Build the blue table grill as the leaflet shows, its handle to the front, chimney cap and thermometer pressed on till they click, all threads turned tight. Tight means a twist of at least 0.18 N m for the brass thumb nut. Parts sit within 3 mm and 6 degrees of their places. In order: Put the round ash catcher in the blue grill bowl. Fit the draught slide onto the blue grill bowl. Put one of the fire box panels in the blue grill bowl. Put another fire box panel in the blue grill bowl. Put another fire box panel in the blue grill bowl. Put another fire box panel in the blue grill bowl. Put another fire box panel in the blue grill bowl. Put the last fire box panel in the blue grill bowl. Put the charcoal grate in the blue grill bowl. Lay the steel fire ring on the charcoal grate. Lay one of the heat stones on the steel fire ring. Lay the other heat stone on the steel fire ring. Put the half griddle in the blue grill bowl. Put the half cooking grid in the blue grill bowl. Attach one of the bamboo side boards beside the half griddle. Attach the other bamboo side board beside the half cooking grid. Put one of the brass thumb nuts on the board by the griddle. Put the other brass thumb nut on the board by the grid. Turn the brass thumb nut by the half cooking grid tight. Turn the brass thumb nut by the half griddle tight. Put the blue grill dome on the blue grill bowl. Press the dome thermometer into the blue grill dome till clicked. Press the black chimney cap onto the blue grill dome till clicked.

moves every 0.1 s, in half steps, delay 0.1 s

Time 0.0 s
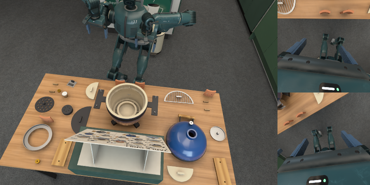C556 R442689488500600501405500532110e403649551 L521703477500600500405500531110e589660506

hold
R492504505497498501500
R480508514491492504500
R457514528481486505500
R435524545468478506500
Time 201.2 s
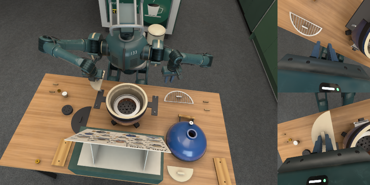C556 R450720420503593538600501490011e384671439 L561722423500600500401500483024e620700454

R576492441e579482447
R575498442
R573500441
R573502441
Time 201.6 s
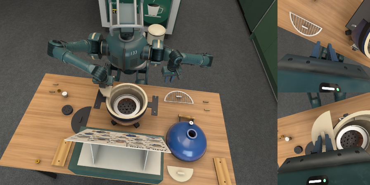C556 R464719409503593538600501490011e398669431 L561722423500600500401500483024e620700454

R573510441
R573520441
R560542450
R544562461
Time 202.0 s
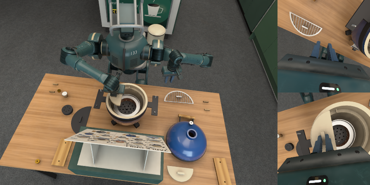C556 R480722396503593538600501490011e416672421 L561722423500600500401500483024e620700454

R524572475498500499500
R511570486
R503548495
R501528498
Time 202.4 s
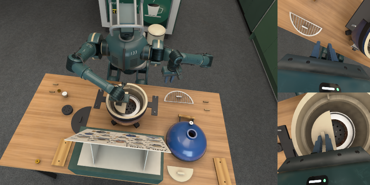C556 R486737391503593537600500490011e423679416 L561722423500600500401500483024e620700454

R500512500
hold
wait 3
R500500500
R498504499
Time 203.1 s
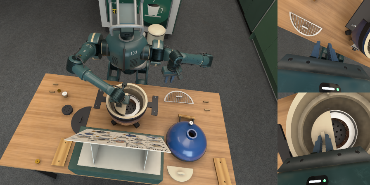C556 R486740391503593537600500490011e423681415 L561722423500600500401500483024e620700454

R497506501500498500500
R499506502
R500506500e503496502
R500508500
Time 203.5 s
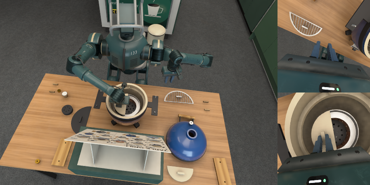C556 R485741392503593537600500491011e423682415 L561722423500600500401500483024e620700454

R500508500
R500508500
R500508500
R500508500
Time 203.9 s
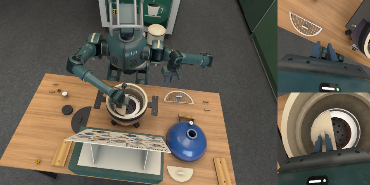C556 R485743392503593537600500491011e423682415 L561722423500600500401500483024e620701454

R500506500
R500506500
R500506500
hold
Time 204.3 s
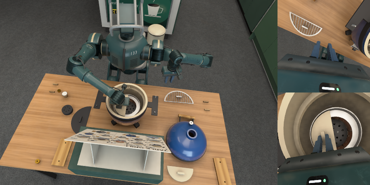C556 R485745392503593537600500491011e423682415 L561722423500600500401500483024e620701454

hold
R500498500
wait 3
R500500500500500500517
hold
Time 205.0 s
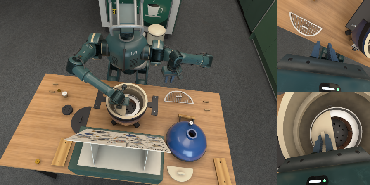C556 R485745392503593537600500491012e423682415 L561722423500600500401500483024e620701454

hold
hold
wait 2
R500494500
R499486502
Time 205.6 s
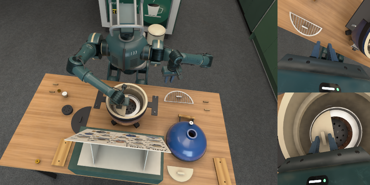C556 R485745392503593537600500491028e423682415 L561722423500600500401500483024e620701454

R499470502
R499454502500496500500
R487444506499486502500
R475440515497474501500
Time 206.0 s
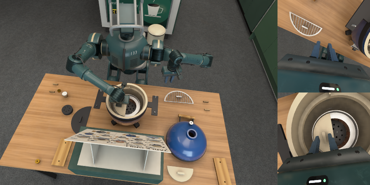C556 R485739392503593537600500492028e423680416 L561722423500600500401500483024e620701454

R458442524494460499500
R443450529494446499500
R435464533492436498500
R432480536492430498500
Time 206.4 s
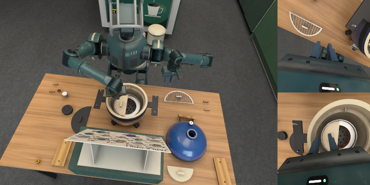C556 R475725397491595531596500528028e414673421 L561722423500600500401500483024e620701454

R429490537492428498500e437490527
R432496536493428496500e432496531
R434498535494430494500e429504532
R432500536494428494500e426502542
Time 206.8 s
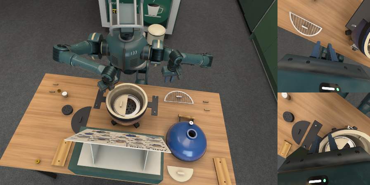C556 R461723405482596519572500569028e403671426 L561722423500600500401500483024e620701454

R433500537495428492500e426496553
R435498538498428492500e423510554
R435498538500428493500e422528551
R433498537501426491500e422538556
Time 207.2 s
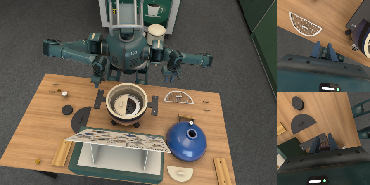C556 R445723414482598503519500598028e382674439 L561722423500600500401500483024e620701454

R435498538502428492500
R437498539502430492500
R439500540504430493500
R439500540504428493500
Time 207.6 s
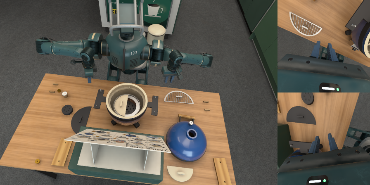C556 R431722423490599496465500594028e367685454 L561722423500600500401500483024e620700454

R436498541506426494500
R437498542508428495500
R441498539509432496500
R446498535508438498500
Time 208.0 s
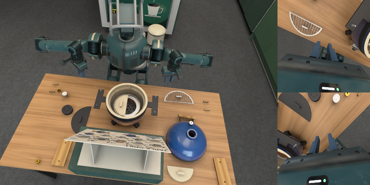C556 R418722431497600496425500566028e359694467 L561722423500600500401500483024e620701454

R461500526505456499500
R476500516504472500500
R489500507503486499500
R496500502
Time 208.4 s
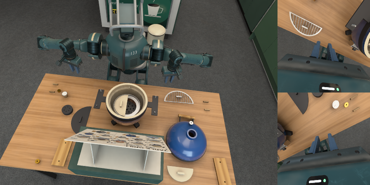C556 R409722437500600500406500535028e356701478 L561722423500600500401500483024e620700454

hold
hold
hold
B498503496
B495507488
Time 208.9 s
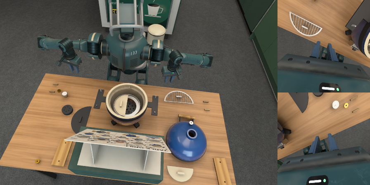C556 R409722437500600500406500535028e356701479 L561722423500600500401500483024e620700453

B491512479
B488517472
B485521465
B483526458
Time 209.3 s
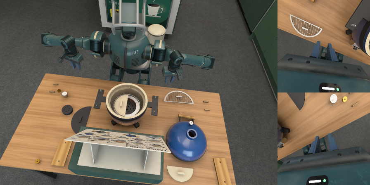C556 R411722445500600500408500540028e360701489 L562722422500600500401500489024e623700449

B480530451
B478532447
B477534444
B476536440
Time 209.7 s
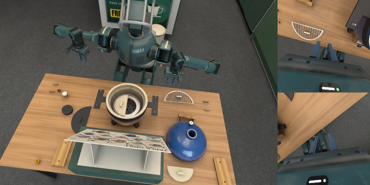C556 R418722464500600500415500553028e375701515 L564722420500600500400500503024e629700438

B476538438
B475538438
B475538439
B476536440
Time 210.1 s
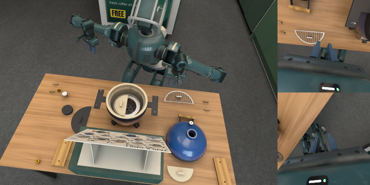C556 R432722486500600500426500568028e398701544 L567722416500600500402500522024e633700421

B478534443
B479531448
B481528454
B483525459
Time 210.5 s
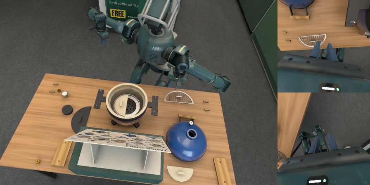C556 R448722505500600500439500580028e425701568 L568722412500600500408500539024e635700406

B486521466
B489516473
B492511481
B496506489
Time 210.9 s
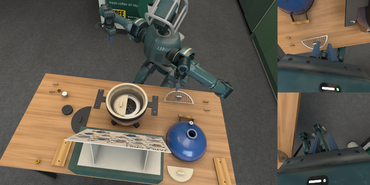C556 R460722515500600500449500586028e444701580 L569722409500600500413500549024e635700396

hold
hold
hold
hold
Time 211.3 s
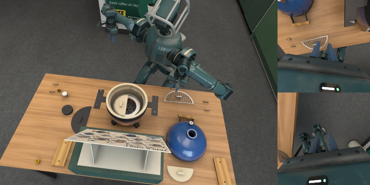C556 R461722517500600500450500587028e447701582 L569722408500600500414500550024e634700394

hold
L502504485500498500540
L502506466497496501500
L505512438496494502500
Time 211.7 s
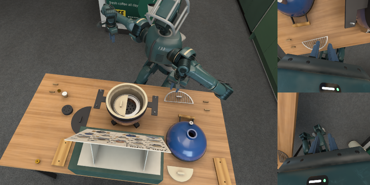C556 R461722517500600500450500587028e447701582 L569722406500600500413500549031e635701394

L507516415495492504500
L509520396493488503500
L509522384492488502500
L510524382491488504500
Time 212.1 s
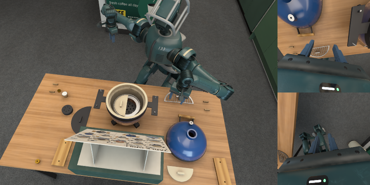C556 R462722517500600500450500587028e447701582 L571726387498600496410500543064e638705396

L510524382491486504500
L510524382491486504500
L509524381491488504500
L509524381491488504500
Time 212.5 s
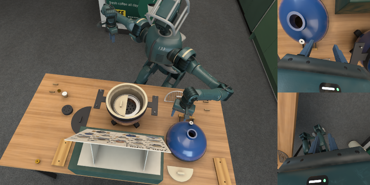C556 R462722517500600500450500587028e447701582 L573732361496599491406500534064e638706396

L509526384490488501500
L509534389490488501500e471494482
L508542390492488502500e469494481
L507546395491488504500e464496478
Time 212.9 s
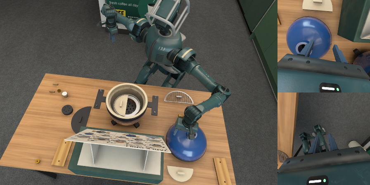C556 R462722517500600500450500587028e447701582 L576739336496599485403500525064e633706392

L507552395492490502500e459496480
L508552397492490502500e451500477
L506552396490488501500
L506550405490490501500
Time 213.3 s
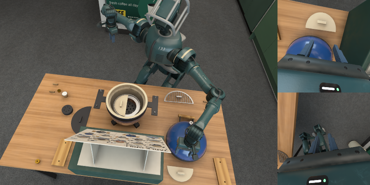C556 R462722517500600500450500587028e447701582 L578750313497598480401500517064e623705387

L504544416492492502500
L502532438495494501500
L500520461496496500500
L498508480
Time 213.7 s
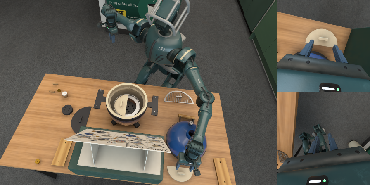C556 R461722517500600500450500587028e447701582 L580759298497597475401500511064e608707382

L500502493497498501500
hold
hold
hold
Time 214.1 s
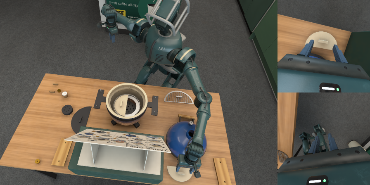C556 R462722517500600500450500587028e447701582 L580760296498597474401500510064e605708382

hold
L498510499
L498522499502500501500
L498538499
L498548499500498500500
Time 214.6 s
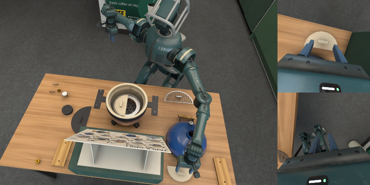C556 R462722517500600500450500587028e447701582 L580763296497597475401500510064e603710381

L500552500
L500546500
L500532500
L500520500
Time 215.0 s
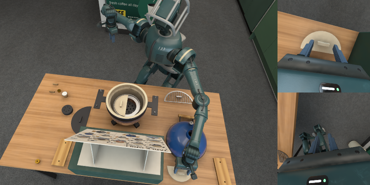C556 R462722517500600500450500587028e447701582 L580773296498597474400500509064e603713381

L500510500
hold
hold
L500500500500500500460
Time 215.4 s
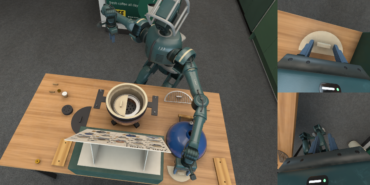C556 R462722517500600500450500587028e447701582 L580776296498597474400500509064e602715381

L500500500500500500460
L500500500500500500460
L500500500500500500460
L500500500500500500460
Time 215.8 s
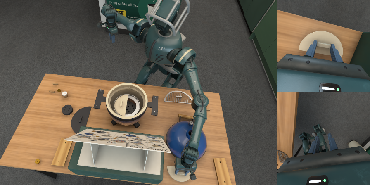C556 R462722517500600500450500587028e447701582 L580776296498597474400500509044e602715381

L500500500500500500490
L500500500500500500490
L500500500500500500490
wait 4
L500494500
L500486500
L500470500
L500454500
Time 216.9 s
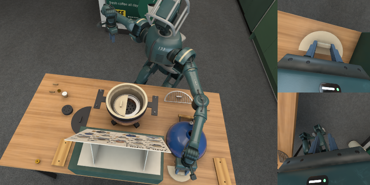C556 R462722517500600500450500587028e447701582 L580774296498597475400500509043e603714381

L500432500
L502410501
L502396501
L502398501
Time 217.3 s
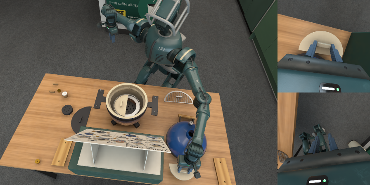C556 R462722517500600500450500587028e447701582 L580757296498597474400500509043e603708382

L500420500
L500448500
L500476500
hold
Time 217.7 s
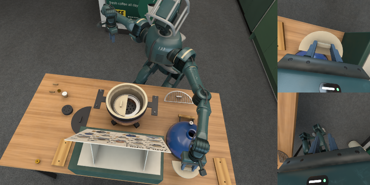C556 R462722517500600500450500587028e447701582 L580742296497597475400500509043e600701382

hold
hold
B501497505
B503492515
B506487525
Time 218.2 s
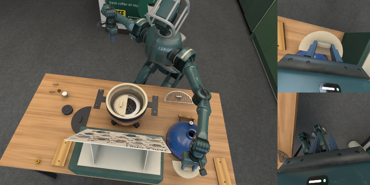C556 R461722516500600500450500586028e446701581 L581742296498597475400500509043e600700382

B508482534
B510478543
B511474550
B513471557
